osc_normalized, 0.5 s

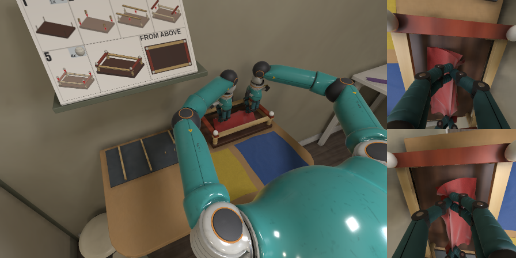R 618 -216 87, 13 -1 -99, -99 -5 -12, 0, tips 0 -8 146, 12 4 148, -12 4 148. L 611 -54 87, 13 0 -99, 99 6 13, 0, tips 0 5 147, 12 -5 148, -12 -6 147. Base. Camera -29 322 719, 68 -24 -69, -36 -93 -3

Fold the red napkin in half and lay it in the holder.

[0.039, 0.005, -0.093, 0.001, 0.129, 0.002, 1.00, 0.000, 0.000, 0.000, 0.000, 0.000, 0.000, 0.000, 0.000, 0.000, 0.046, -0.001, -0.111, -0.004, 0.131, -0.009, 1.00, 0.000, 0.000, 0.000, 0.000, 0.000, 0.000, 0.000, 0.000, 0.000, 0.000, 0.000, 0.000]
